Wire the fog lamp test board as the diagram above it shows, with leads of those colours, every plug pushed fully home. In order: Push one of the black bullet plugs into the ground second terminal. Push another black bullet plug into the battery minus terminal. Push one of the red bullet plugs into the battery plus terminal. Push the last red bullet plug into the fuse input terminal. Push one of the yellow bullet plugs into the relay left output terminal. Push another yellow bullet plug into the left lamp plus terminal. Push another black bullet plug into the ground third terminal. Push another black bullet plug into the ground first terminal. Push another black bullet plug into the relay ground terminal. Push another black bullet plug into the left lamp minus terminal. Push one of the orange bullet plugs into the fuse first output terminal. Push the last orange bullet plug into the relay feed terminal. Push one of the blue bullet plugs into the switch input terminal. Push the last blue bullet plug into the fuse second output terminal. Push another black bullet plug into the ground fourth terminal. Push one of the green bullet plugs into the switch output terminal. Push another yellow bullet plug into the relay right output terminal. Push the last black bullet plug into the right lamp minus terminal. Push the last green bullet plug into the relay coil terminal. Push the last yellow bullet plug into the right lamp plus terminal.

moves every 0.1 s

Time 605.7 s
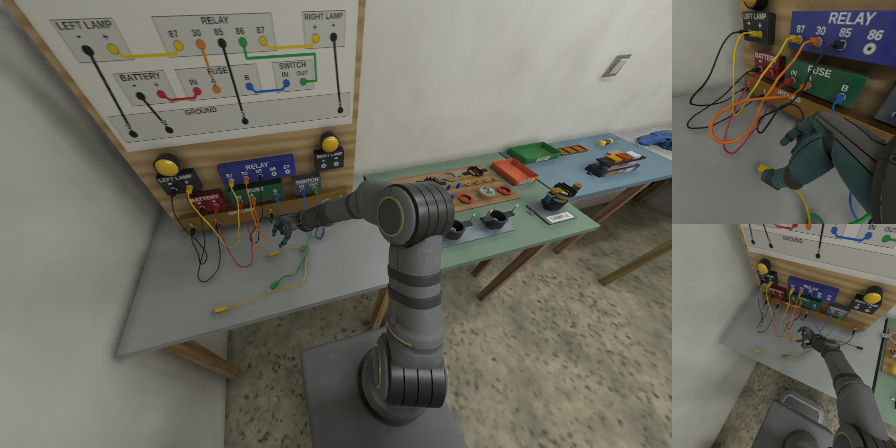C549 R456644359449579467446500584025t513513604i513566605m505537562e531560306 E485548

R496537500497504505500e507524527
R498527501
R499516501499502502500
hold
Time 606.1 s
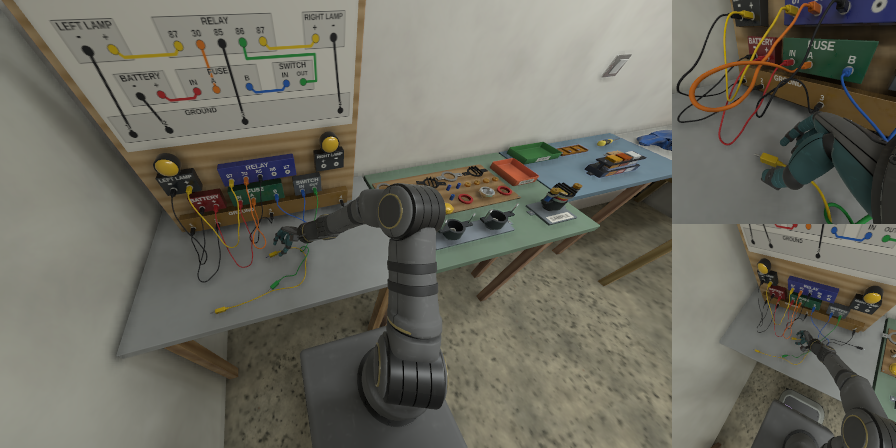C549 R454656359443575466449500586025t513513604i513566605m505537562e533567313 E485548

hold
R500500500
hold
hold
R497501500500499500500t500505500i500495500
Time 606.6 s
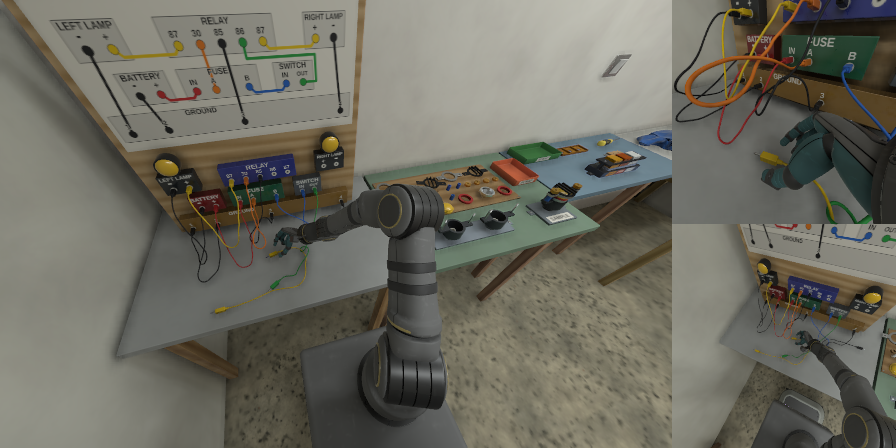C549 R454657359442574466450500587025t513513604i513566605m505537562e533567314 E485548

R493503501
R489506502500498500500t500505500i500495500
R486510502t500504500i500495500
R489513502t500504500i500495500
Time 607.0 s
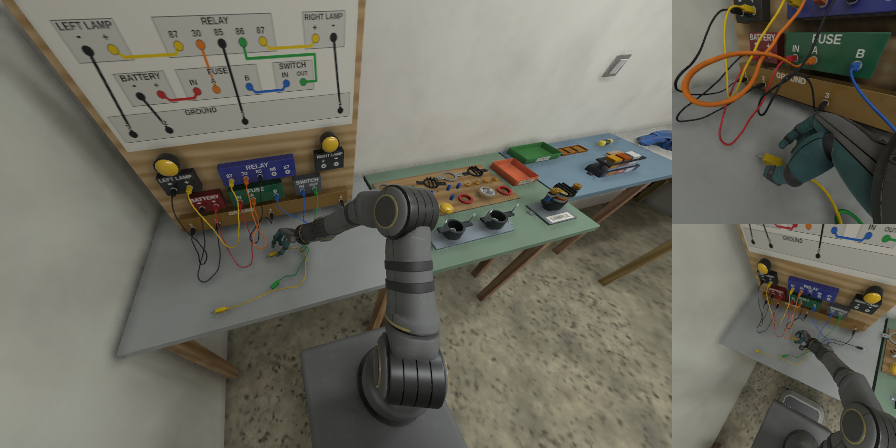C549 R451658359443574466449500586018t513518604i513561605m505537562e531569315 E485548

R493515501t500504500i500495500
R497513500t500504500i500495500
R499511500t500504500i500495500
Rt499504500i500494500
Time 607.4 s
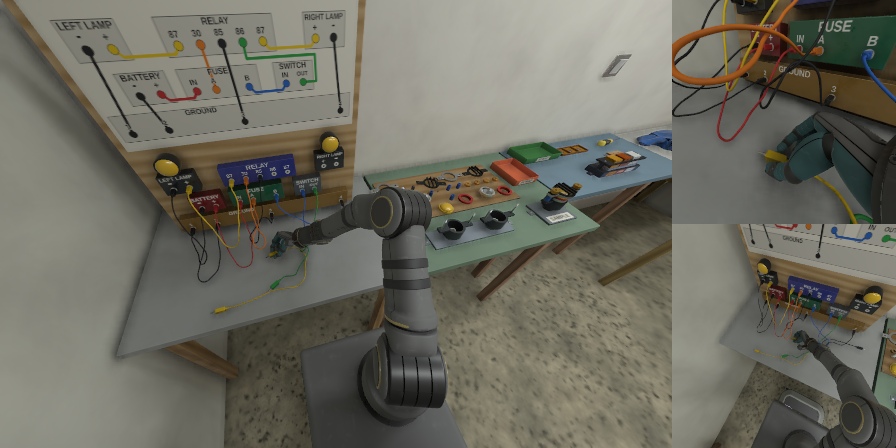C549 R449663359443574465448500586009t513523605i513554606m505537562e531573318 E485548

Rt499504500i500494500
Rt500505500i501494500
Rt500505500i501494500
Ri500497500
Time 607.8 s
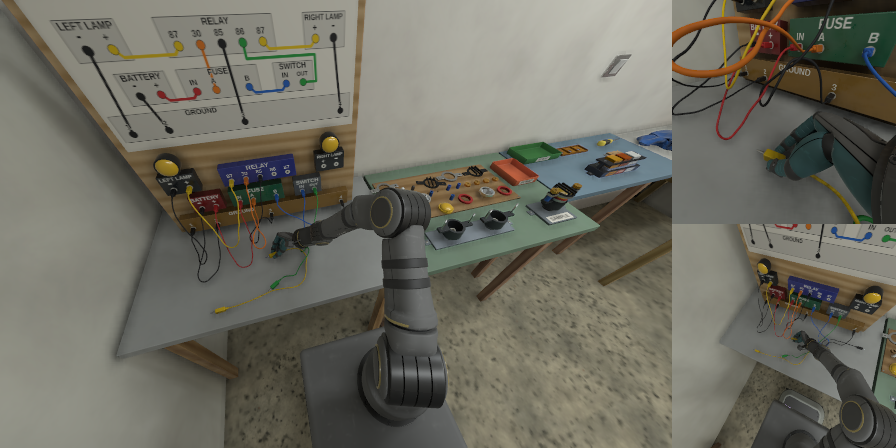C549 R449664359443574465448500586004t514526605i513549606m505537562e531574318 E485548

Rt500505498i501494498
Rt500510497i502490496m500500498
Rt500513495i502486494m500500497
Ri502488495
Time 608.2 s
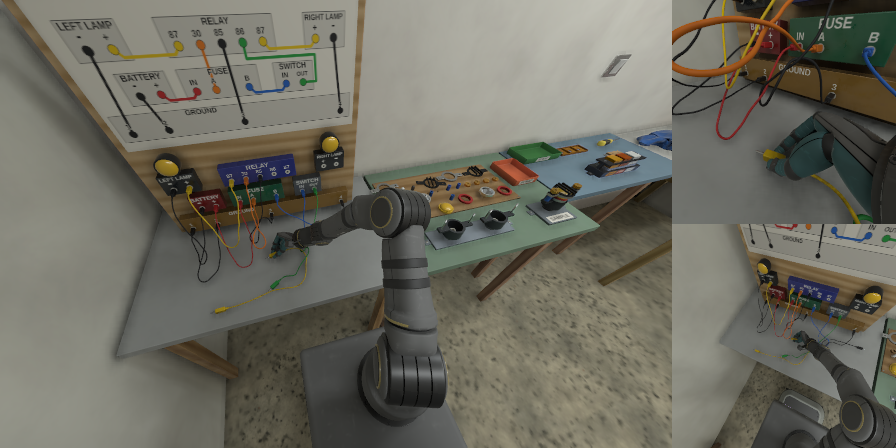C549 R449664359443574465448500586002t514527605i514547606m506537560e531574318 E485548

Rt500514496i502487495m500500497
Rt500511497i502490497
R502496500t499508498i501492498m500500497
R504491500501501500500t500510497i502491497
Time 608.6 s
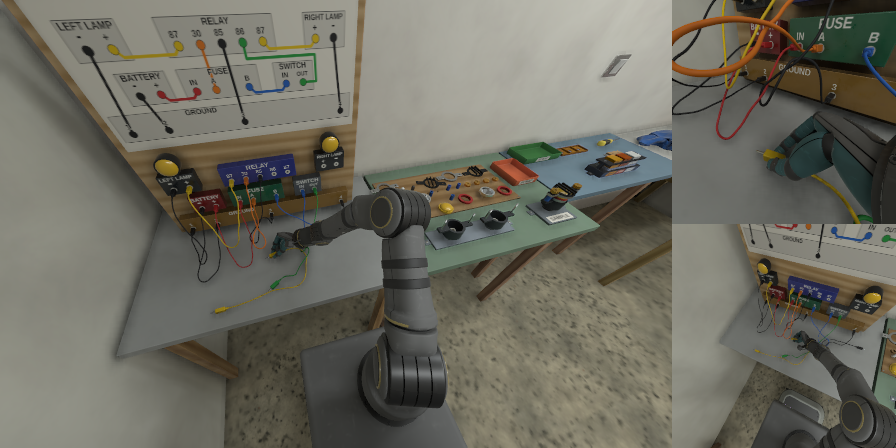C549 R449664359443574465448500586002t513527605i514547606m506537557e531574318 E485548

R507482500501502500500t500507498i501492497m500500497
R510472500501504499500i501493497
R512461503501509499500
R514453505501514498500i501493498
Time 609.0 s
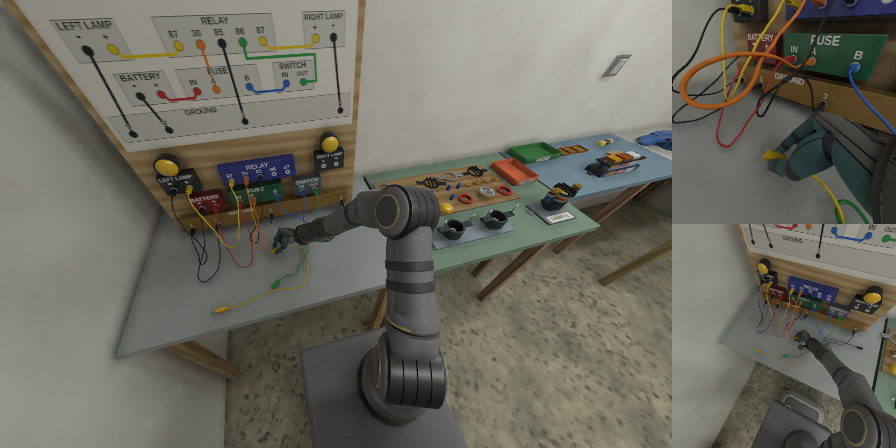C549 R451656360442575469452500588002t513527605i513547606m506537555e532567313 E485548

R515449508501519498500m500500501
R514449509501522497500
R513451511501524497500
R512453511501525497500
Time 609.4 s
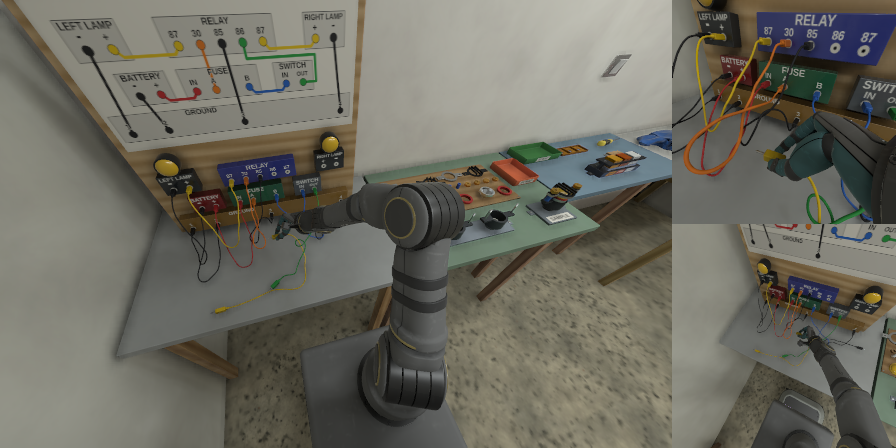C549 R455642362439577481469500595002t513527605i513548606m506537555e532556300 E485548

R511456512500525497500
R510458511500525498500e507487472
R510462512500525498500
R509464512500525499500t501507498i501492497
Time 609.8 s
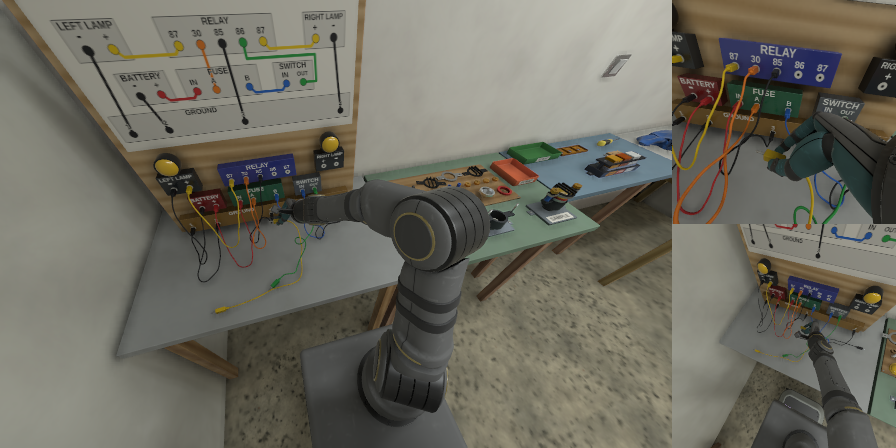C549 R459627367439579500500500600002t513527605i513548606m506537555e533551290 E485548

R508469511500525499500
R507473510500524500500
R507476510500524500500i501493498
R507478510500525501500
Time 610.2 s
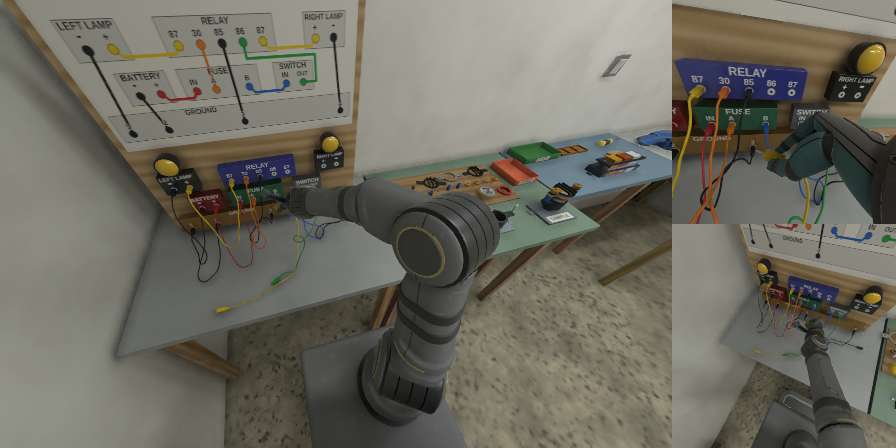C549 R461618371441579516527500596002t513527605i513547606m506537556e531549285 E485548

R507481509501525501500
R507484509501525501500
R506487509501525501500
R505489509501525502500
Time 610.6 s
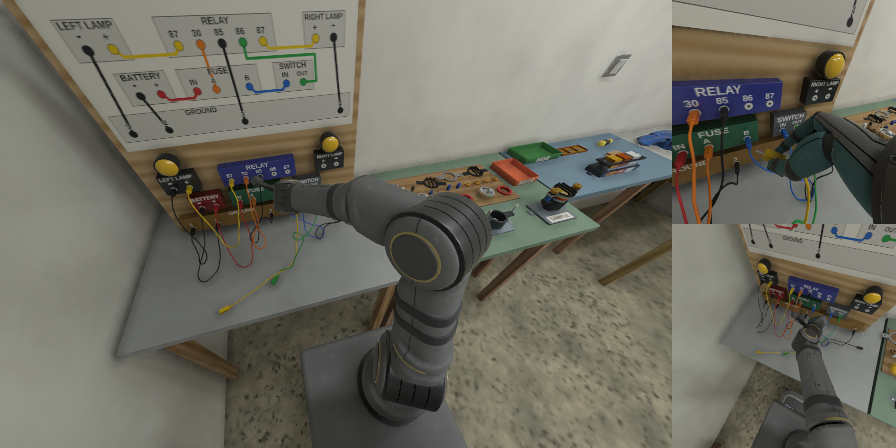C549 R464612374447578532552500586002t513527605i513548606m506537556e529549285 E485548

R505491509502525502500
R504493509502525502500
R504494511502525502500
R503494512502525502500
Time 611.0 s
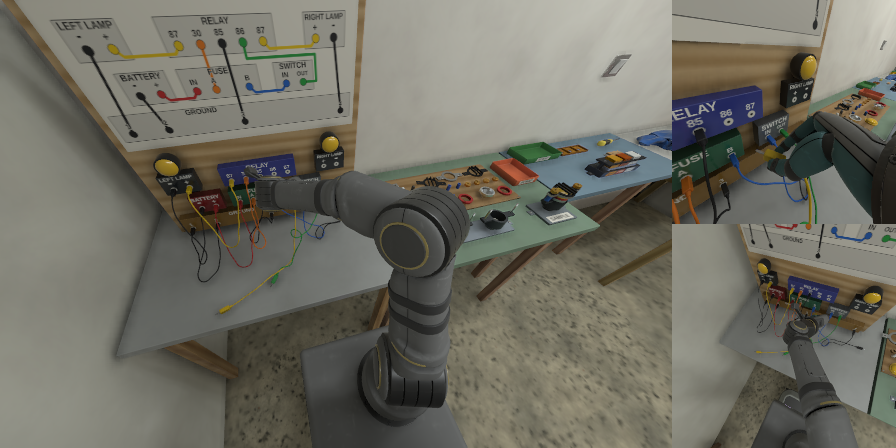C549 R465610378456577547573500568002t513527605i513548606m506537556e526551290 E485548

R503495515502525501500
R501496517502525501500
R500499524501524500500
R497502530500522500500
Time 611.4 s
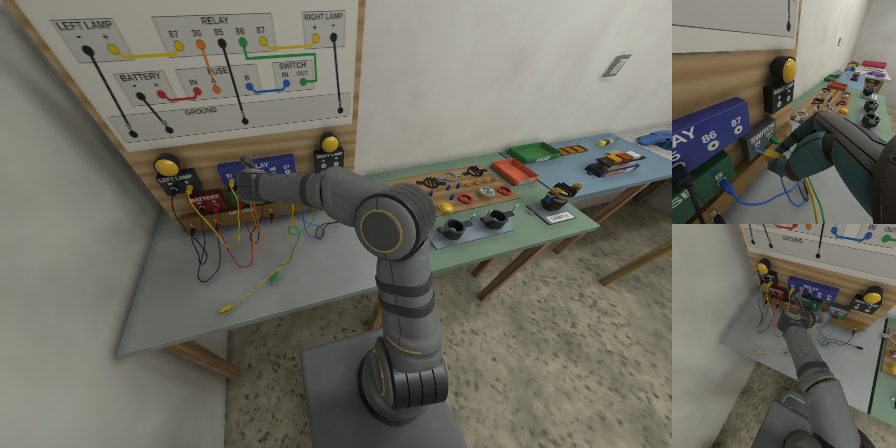C549 R466608383469575559589500546002t513527605i513548606m506537556e521557299 E485548

R496506533499518500500t501507498
R495507533499513499500t502508498i502491497
R496507527499509499500t502510497i502490496m500500499
R497505521499506499500t502511497i502489496m500501498
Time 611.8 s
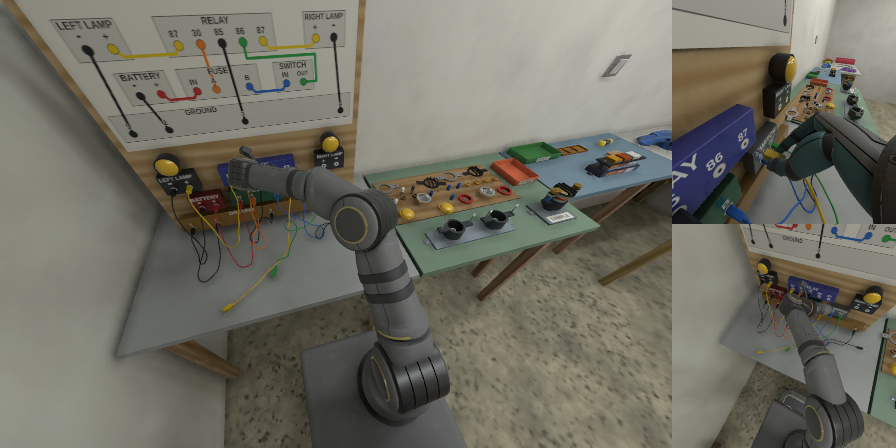C549 R465610393480576562595500530002t514527605i514547606m506537555e513567309 E485548

R499503514t501512496i501488495
hold
R500500503t501509498i501492497m500500499
Rt501507498i501494498
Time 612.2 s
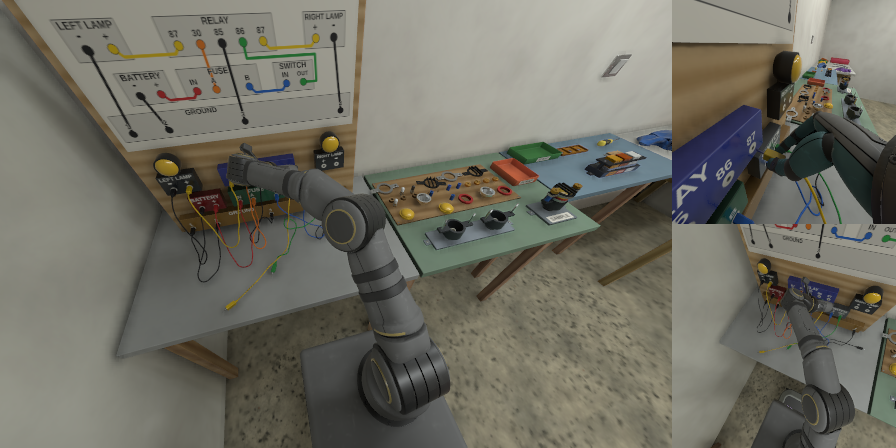C549 R464611397483577562596500527002t514527604i513547606m506538554e510571311 E485548

Ri501493498m500499501
hold
hold
hold
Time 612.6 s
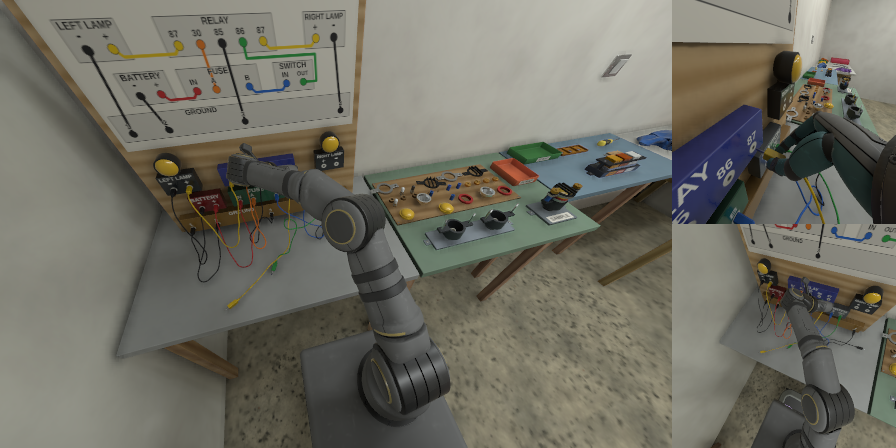C549 R464611397483577562596500527002t514527604i513548606m506537554e510571311 E485548

hold
hold
hold
R501500502
R501500503
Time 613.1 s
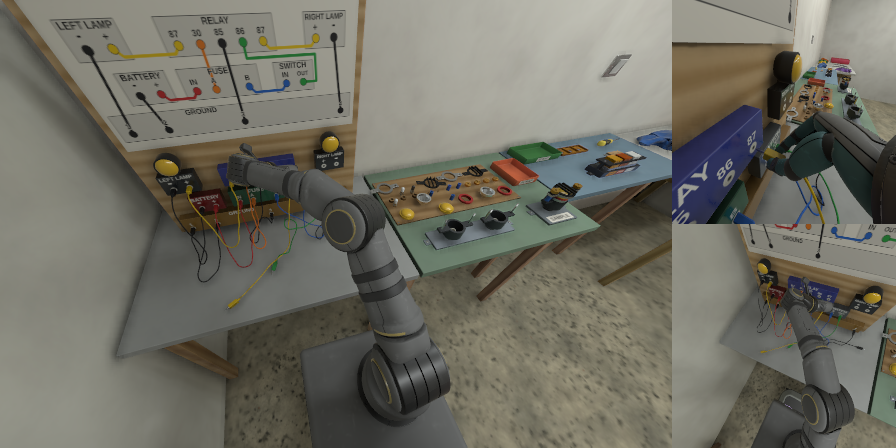C549 R464611397483577562596500527002t514527604i513548606m506537554e510571311 E485548

R500500505t500506499m500500501
R499500506
R500499507
R501499507
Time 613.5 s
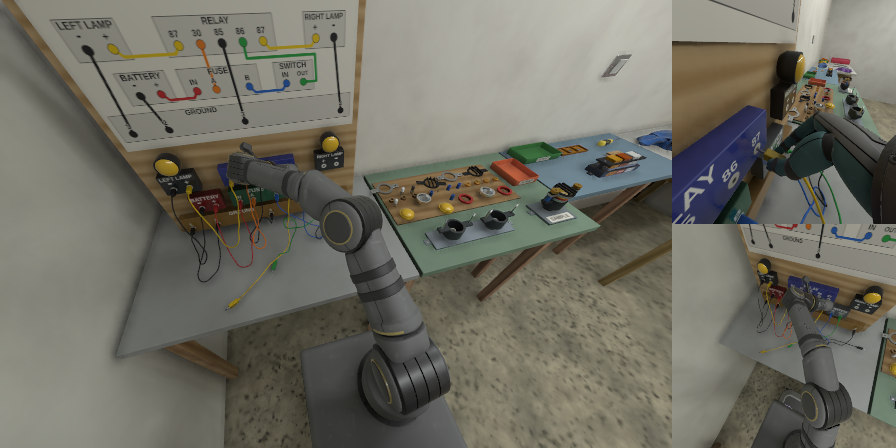C549 R464611399483577562596500527003t513527605i513547606m506537555e509572312 E485548

R501499506
R501500500t502509497i502492497
Ri502491497m500500499
hold
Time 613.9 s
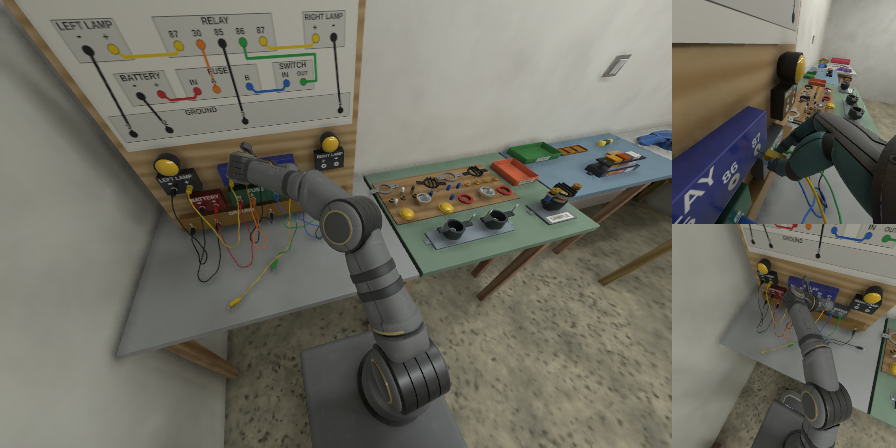C549 R464611399483577562596500527002t513527604i514547606m506537555e509572312 E485548

hold
Rm500501499
hold
Rt501506499i500492498
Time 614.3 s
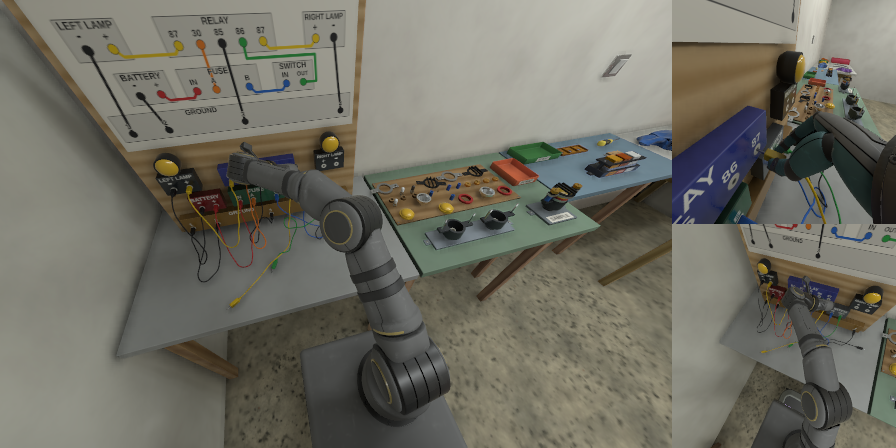C549 R464611398483577562596500527002t513528604i514548606m506538554e509572312 E485548

R501499497m500500501
R503500493i501492497m500499501
R503500492t502507498i501493497
hold
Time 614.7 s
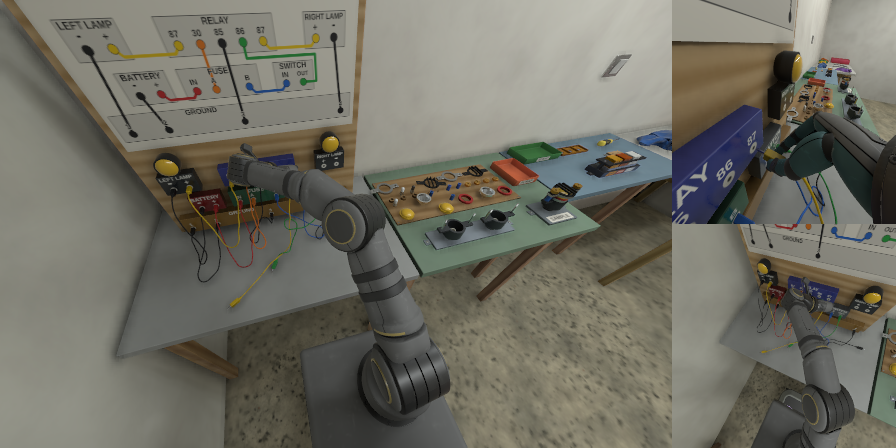C549 R464611397483576562596500527003t514527605i513547606m506537555e510571311 E485548

hold
hold
hold
R501499501
R500500503
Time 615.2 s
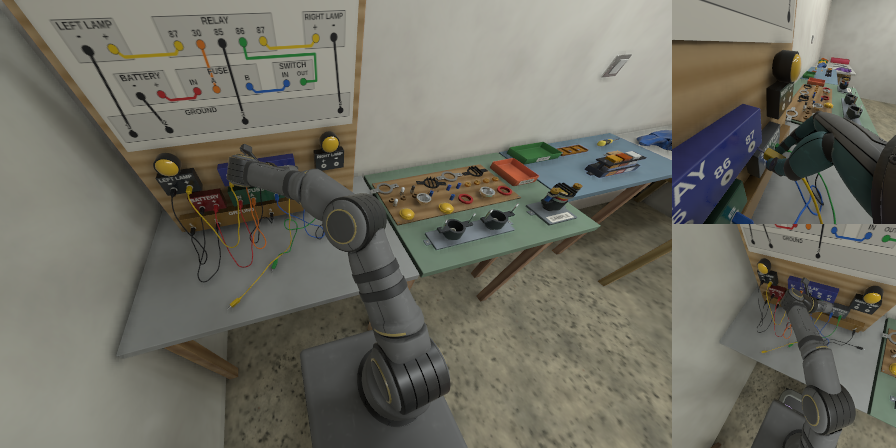C549 R464611396483577562596500527003t514527605i513547606m506537555e510570311 E485548

R499501505
R499501507
R499501507
R500498508
